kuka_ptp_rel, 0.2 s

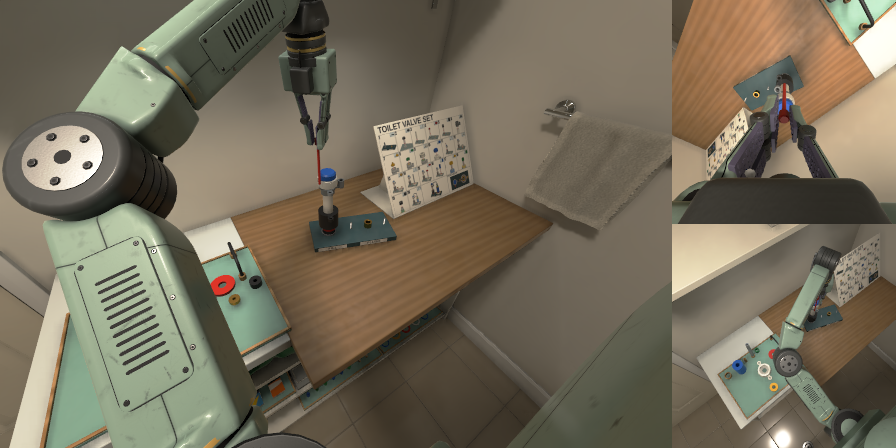R joints -12 121 71 71 67 108 -22, 691 -281 1141, 9 -10 -99, 73 68 -1, 13. Torso joints 603. Base. Camera 229 -44 1342, 65 -40 -64, -52 -85 0

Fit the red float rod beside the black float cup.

PTP_REL {A1 3.39, A2 -0.39, A3 1.87, A4 -2.46, A5 1.18, A6 -0.60, A7 0.42}
GRIP(9.8)
